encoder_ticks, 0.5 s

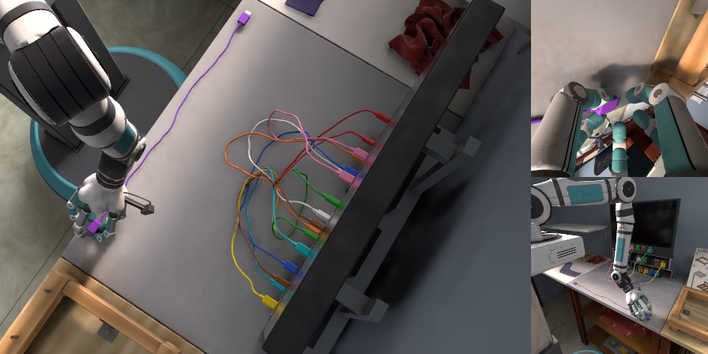R joints 24 76 115 63 -49 49, 335 -303 29, -6 -70 -71, -64 -52 57, 37, tips 0 -27 147, 25 -8 147, 15 21 147, -16 21 147, -28 -7 147. Torso joints 875. Base. Camera 748 -245 1274, -11 19 -98, 85 53 1
2316,2908,3356,2759,1491,2608,37,0,-27,147,25,-8,147,15,21,147,-16,21,147,-28,-7,147,875,0,0,2048

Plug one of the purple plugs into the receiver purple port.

2317,2911,3352,2759,1491,2607,15,0,-19,144,11,-3,143,6,9,142,-7,10,143,-18,-6,144,875,0,0,2048
